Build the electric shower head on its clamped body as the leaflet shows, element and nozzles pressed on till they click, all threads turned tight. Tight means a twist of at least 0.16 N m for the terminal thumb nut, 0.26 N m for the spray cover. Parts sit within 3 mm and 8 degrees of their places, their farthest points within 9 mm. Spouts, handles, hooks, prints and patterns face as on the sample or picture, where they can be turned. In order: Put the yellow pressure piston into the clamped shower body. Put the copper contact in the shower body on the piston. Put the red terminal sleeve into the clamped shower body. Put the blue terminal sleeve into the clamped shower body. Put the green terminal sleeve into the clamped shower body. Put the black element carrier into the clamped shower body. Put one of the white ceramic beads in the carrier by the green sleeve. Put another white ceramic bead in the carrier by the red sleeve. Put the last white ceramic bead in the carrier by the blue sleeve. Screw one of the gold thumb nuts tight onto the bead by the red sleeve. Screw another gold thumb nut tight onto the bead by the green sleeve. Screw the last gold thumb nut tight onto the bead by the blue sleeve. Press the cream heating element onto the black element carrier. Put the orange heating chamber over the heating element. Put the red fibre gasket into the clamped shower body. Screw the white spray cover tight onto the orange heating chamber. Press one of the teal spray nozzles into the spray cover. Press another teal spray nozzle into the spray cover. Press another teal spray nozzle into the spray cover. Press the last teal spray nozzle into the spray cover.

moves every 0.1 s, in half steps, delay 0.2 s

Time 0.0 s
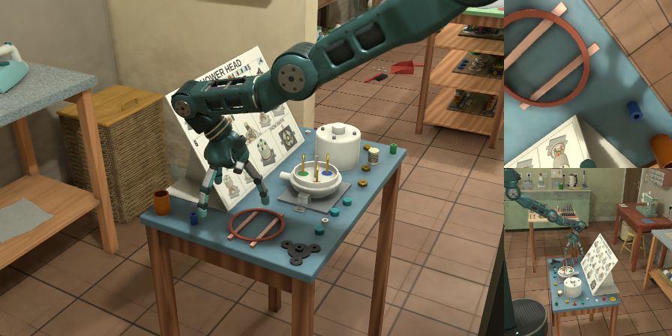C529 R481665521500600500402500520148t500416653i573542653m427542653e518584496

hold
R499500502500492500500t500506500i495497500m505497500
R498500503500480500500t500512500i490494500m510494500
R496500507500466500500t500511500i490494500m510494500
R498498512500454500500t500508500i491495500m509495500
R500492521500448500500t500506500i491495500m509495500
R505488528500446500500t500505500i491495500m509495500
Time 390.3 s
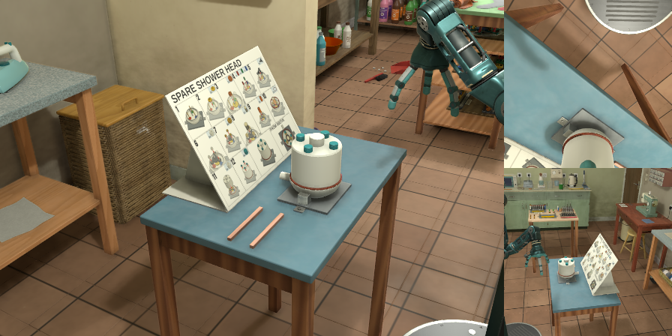C529 R606633575499600500466500406148t500415653i573542652m427542652e639614522

hold
hold
hold
hold
hold
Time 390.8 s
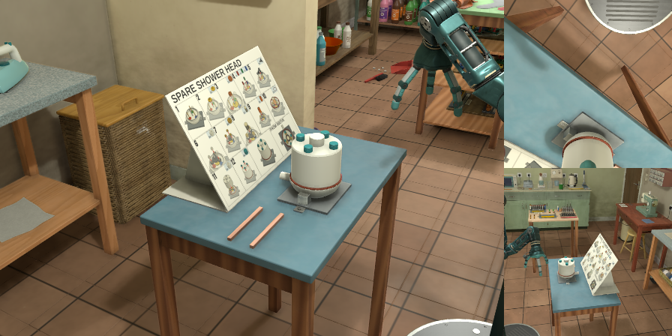C529 R605633575500600500466500406148t500415653i573542652m427542652e640614523

hold
hold
Rt500501500i499499501m502499501
R492500499500498500500t500507500i494496501m506496501
R483502499500494500500t500512500i489494500m511494500
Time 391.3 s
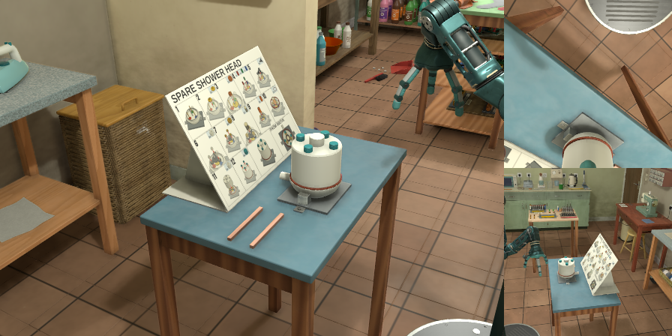C529 R606633575500600500466500406148t500416653i573542652m427542652e640614523

R470504499500488500500t500511500m510494500
R456506498500484500500t500508499i491495499m509495499
R441506495500478500500t500505500i490494500m510494500
R428508495500474500500t500505500i490494500m510494500
R420510495500472500500t500506500i490494500m511494500
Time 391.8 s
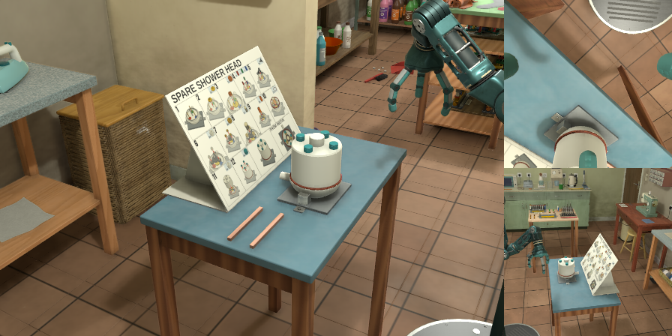C529 R596634574500600500478500403118t500431653i558533652m443533652e636614525

R417510494498470501500t500508500i490494500m510494500
R415508493498468501500t500508500i490494500m510494500
R415508493500468500500t500509500i490494500m510494500
R415510493500470500500t500509500i490494500m510494500
R414510494500470503500t500509500i490494500m510494500
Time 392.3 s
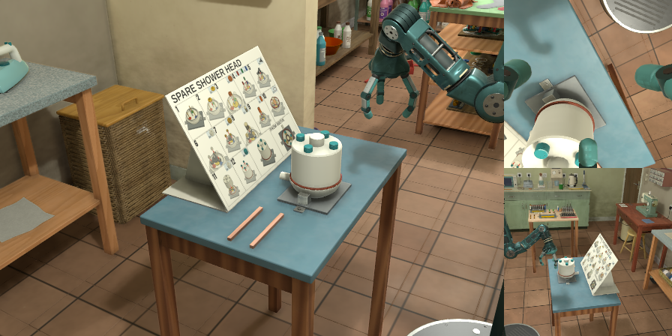C529 R574636573501600500506500400086t500442653i542524653m459524653e625613530

R414510494500468503500t500509500i490494500m510494500
R415510493500466503500t500512500i489494500m511494500
R415510493500468500500t500512500i489494500m511494500
R415510493500468500500t500512500i494497500m505497500
R417508494500468503500t500513500i495497500m505497500
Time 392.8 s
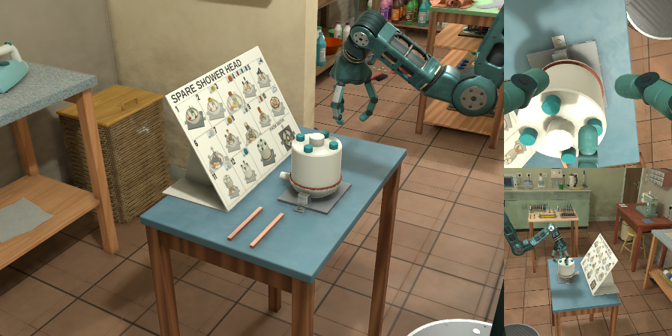C529 R551639571501600500535500406050t500459653i526515653m474515653e613609533

R417508494500470503500t500513500
R425508495500474503500t500508497i488493495m512493495
R435508494501476502500t500502500i499499500m501500500
R449508496501478502500t500501501
R463510497498482501500t500501501
